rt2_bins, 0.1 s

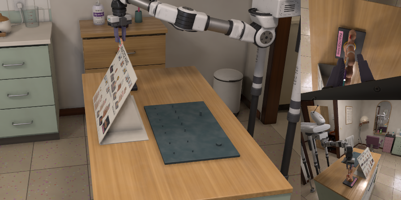R 805 -353 233, 0 0 -100, -97 -24 0, 27. Base. Camera 1308 1527 825, -30 -85 -43, -94 33 0

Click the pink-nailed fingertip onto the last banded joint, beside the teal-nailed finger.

0 128 128 135 128 128 128 191 128 128 128
